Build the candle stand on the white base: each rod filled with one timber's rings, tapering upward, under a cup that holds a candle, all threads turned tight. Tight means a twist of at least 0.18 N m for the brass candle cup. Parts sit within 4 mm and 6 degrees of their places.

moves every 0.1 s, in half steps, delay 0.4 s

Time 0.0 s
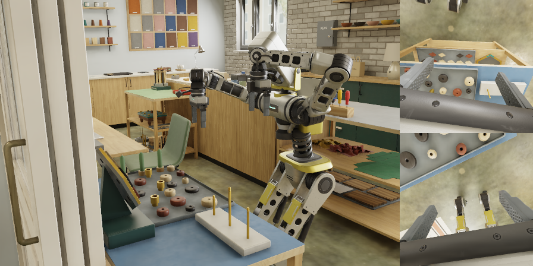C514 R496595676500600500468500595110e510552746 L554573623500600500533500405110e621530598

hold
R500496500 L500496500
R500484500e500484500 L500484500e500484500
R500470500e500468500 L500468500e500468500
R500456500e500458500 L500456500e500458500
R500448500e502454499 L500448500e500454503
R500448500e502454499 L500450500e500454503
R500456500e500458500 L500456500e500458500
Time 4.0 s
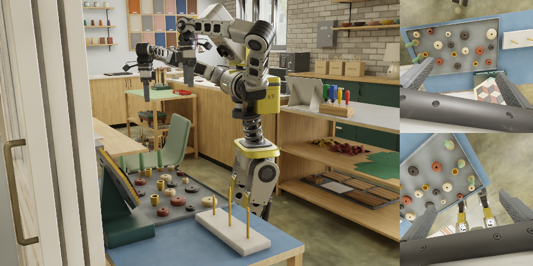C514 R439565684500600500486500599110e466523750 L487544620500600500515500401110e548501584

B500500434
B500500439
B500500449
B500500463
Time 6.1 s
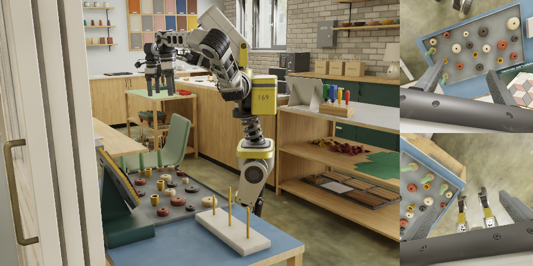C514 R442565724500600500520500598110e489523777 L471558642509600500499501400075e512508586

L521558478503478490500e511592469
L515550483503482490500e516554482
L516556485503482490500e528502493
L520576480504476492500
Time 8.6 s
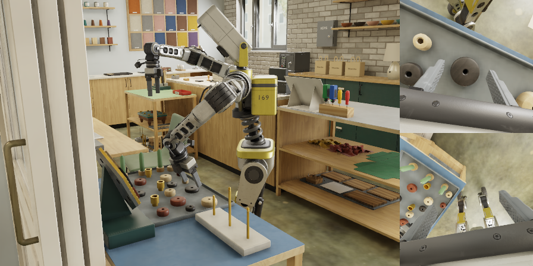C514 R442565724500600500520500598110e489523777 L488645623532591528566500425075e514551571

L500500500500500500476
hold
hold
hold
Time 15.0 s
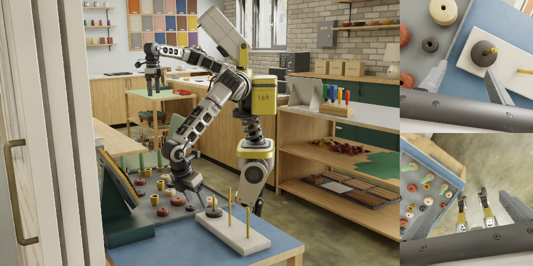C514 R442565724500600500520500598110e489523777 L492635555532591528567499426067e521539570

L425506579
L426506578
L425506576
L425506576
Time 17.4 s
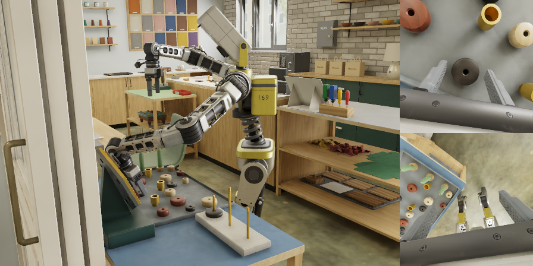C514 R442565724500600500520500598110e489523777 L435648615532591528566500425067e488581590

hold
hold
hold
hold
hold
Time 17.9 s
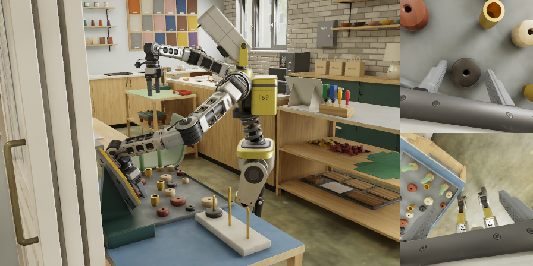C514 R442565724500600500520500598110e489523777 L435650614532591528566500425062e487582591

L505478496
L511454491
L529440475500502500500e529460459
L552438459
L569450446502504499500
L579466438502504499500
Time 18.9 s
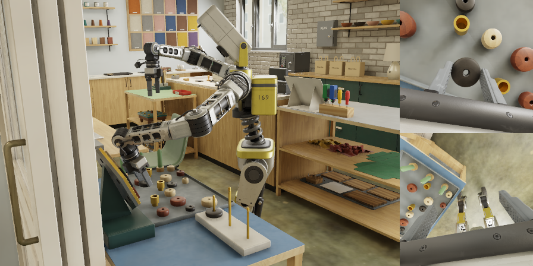C514 R442565724500600500520500598110e489523777 L448635604532591527565500424049e502568577

L582484433499506498500
L582484433
L582482433500504500500
L582482433500504500500e541442506
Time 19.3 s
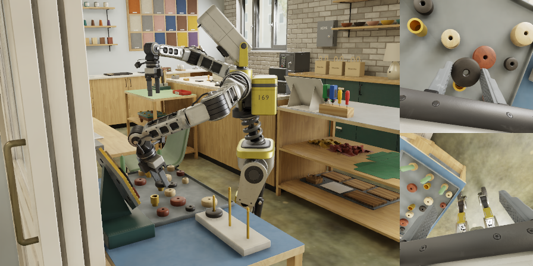C514 R442565724500600500520500598110e489523777 L463632592533591527563500422049e512555571

L582484433500504500500
L582484433500504500500
L582484433499506498500
L576488438
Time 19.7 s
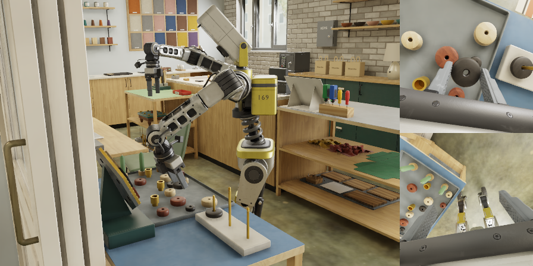C514 R442565724500600500520500598110e489523777 L481628577534591525560500420049e521537571

L561498452500504500500
L541506468
L520506484
hold
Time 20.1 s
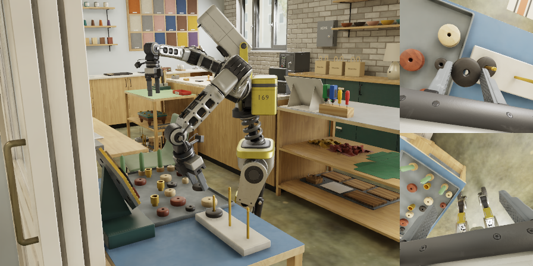C514 R442565724500600500520500598110e489523777 L499625562534591524558500418049e529527573

hold
hold
L500506500
L500512500
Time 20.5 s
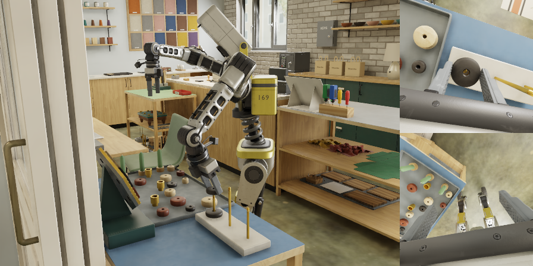C514 R442565724500600500520500598110e489523777 L508625555534591524556500417049e532526573

L500516500
L499520498
L500528500
L498536501
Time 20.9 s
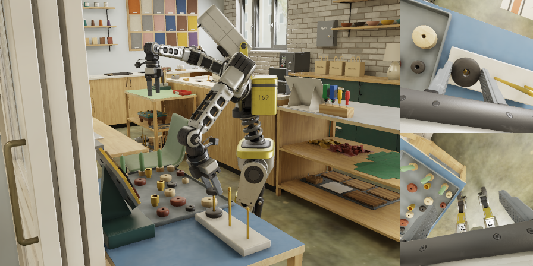C514 R442565724500600500520500598110e489522777 L508626555535591524556500417049e531526573

L500542500
L500546500
L500540500
L500528500499500498517
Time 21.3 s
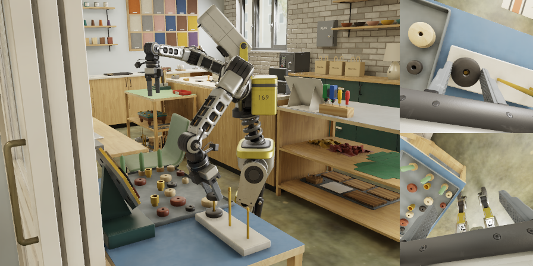C514 R442565724500600500520500598110e489522777 L508632555535591524556500417049e529530572

L500514500
L500504500500500500500
L500500500
hold
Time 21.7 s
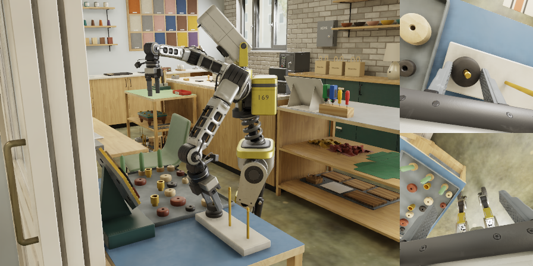C514 R442565724500600500520500598110e489522777 L508640555535591524556500417049e526535571

hold
L489482493
L477460487
L462440487
L450432498500498500494
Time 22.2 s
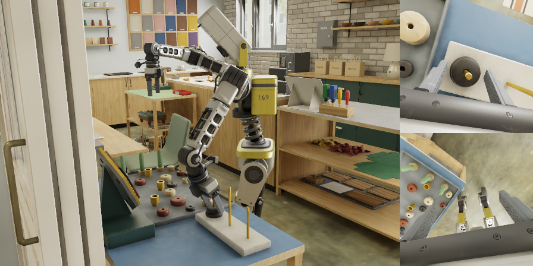C514 R442565724500600500520500598110e489522777 L508641555535591524556500417066e526536570

L445444528500496500500
L446466560500494500500
L453490583500492500500
L462508594502490499500
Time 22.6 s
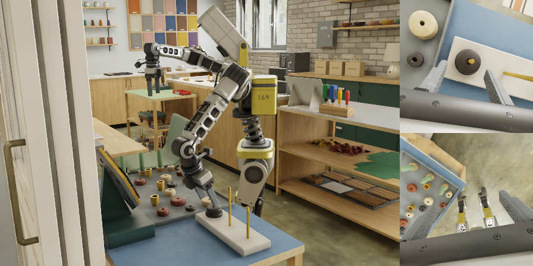C514 R442565724500600500520500598110e489522777 L501629553535591524557500418059e527533571

L464516597502492499500
L464518597501492502500
L465518598501492502500
L465518598500492500500
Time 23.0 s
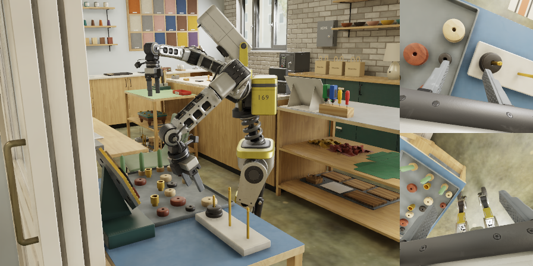C514 R442565724500600500520500598110e489522777 L491625566534591525560499420060e527531572

L465518598500492500500
L464518597500490500500
L464518597500490500500
L467516597501492502500
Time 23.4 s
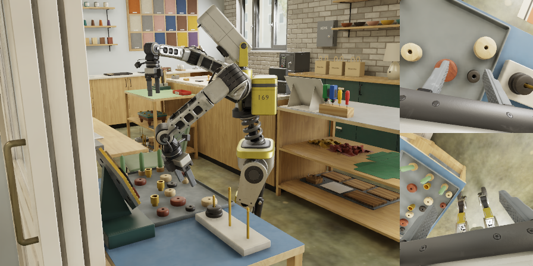C514 R442565724500600500520500598110e489522777 L484629588532591527565500424060e524534571

L467516597501492502500
L464518597500490500500
L466520596502490499500
L468522589500492500500
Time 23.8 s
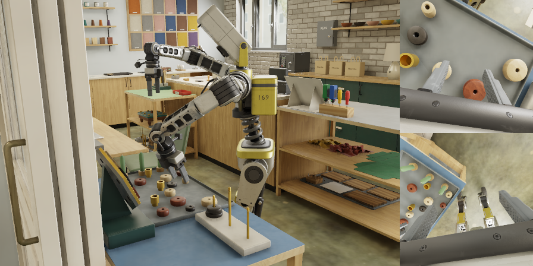C514 R442565724500600500520500598110e489522777 L477633609531591529570499428060e518544570

L475524565500494500500
L484524541
L492516519
hold
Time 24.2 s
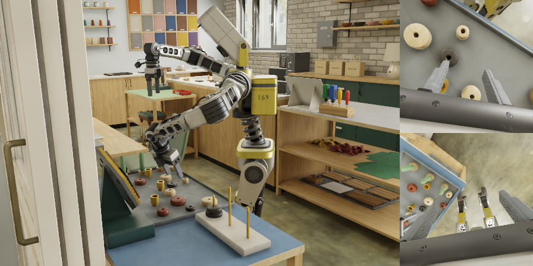C514 R442565724500600500520500598110e489522777 L470637630529590531574500433060e510560572

hold
L502500499
hold
hold
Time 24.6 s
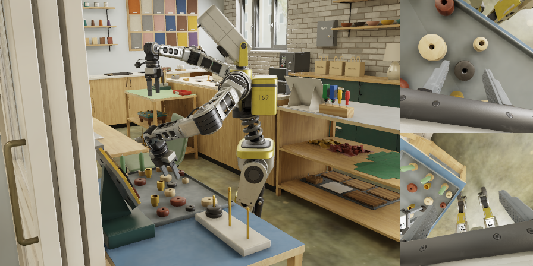C514 R442565724500600500520500598110e489522777 L467641638528591532575499434060e504570576

L500520500
L500538500
L500542500
L500534500
L500520500
hold
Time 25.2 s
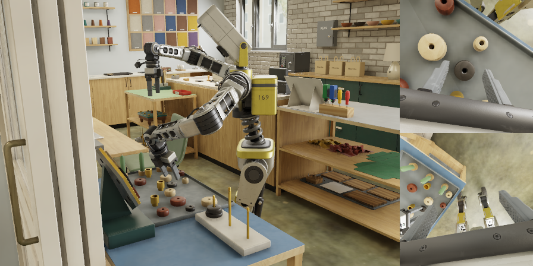C514 R442565724500600500520500598110e489522777 L467643637528591532575500434060e504570576

hold
L501500502500500500476
hold
hold
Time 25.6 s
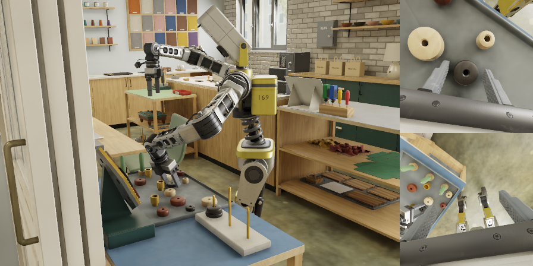C514 R442565724500600500520500598110e489522777 L467650637528590532575499434060e503574578

hold
hold
hold
L504482489
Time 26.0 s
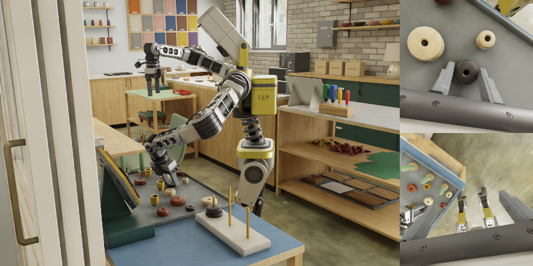C514 R442565724500600500520500598110e489522777 L467650638528591532575500434041e503574578

L512464476
L524456453
L537460430
L543466415
L545472411
L545478411500500500500
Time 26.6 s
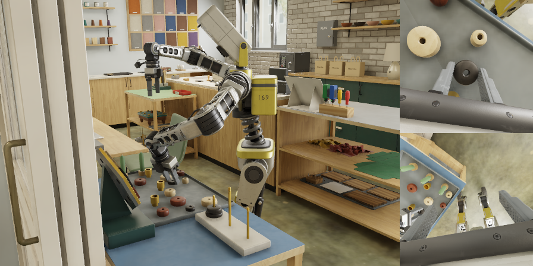C514 R442565724500600500520500598110e489523777 L469644632528591532575500434041e507566574

L545478411
L547478410e538430503
L547478410
L545478411
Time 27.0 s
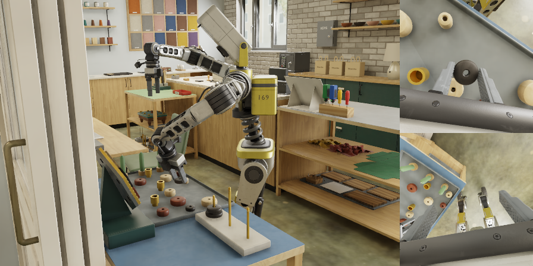C514 R442565724500600500520500598110e489523777 L477638616528591532575500434041e514551571

L546478413
L546476413
L547476410
L547478410
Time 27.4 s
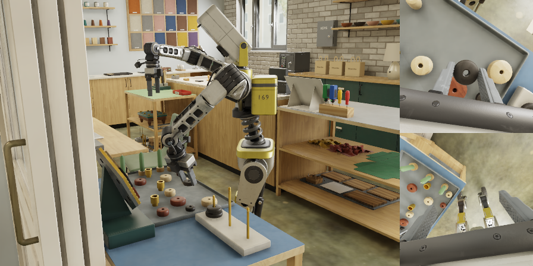C514 R442565724500600500520500598110e489522777 L487633596527591532576500435041e523535571

L545478411
L543480413
L544484417
L533494436
